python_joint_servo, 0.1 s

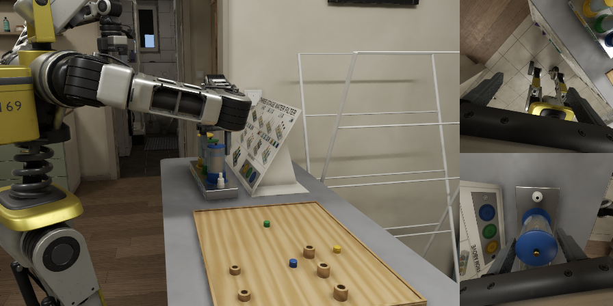R joints 73 35 -73 95 -103 98 163, 466 -149 128, 0 0 -100, -96 27 0, 68. L joints 136 49 -101 117 127 -98 68, 320 180 361, 0 0 -100, 0 -100 0, 110. Torso joints 474. Base. Camera -294 -958 414, 69 68 -25, 70 -71 0
right.servo_j([1.274, 0.615, -1.270, 1.666, -1.800, 1.718, 2.846])
right.gripper.move(0.068)
left.servo_j([2.371, 0.862, -1.760, 2.044, 2.222, -1.718, 1.181])
left.gripper.move(0.110)
torso.move(0.474)
base.move(0.000, 0.000, 0.000)

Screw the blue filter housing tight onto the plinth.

right.servo_j([1.283, 0.618, -1.283, 1.666, -1.793, 1.711, 2.639])
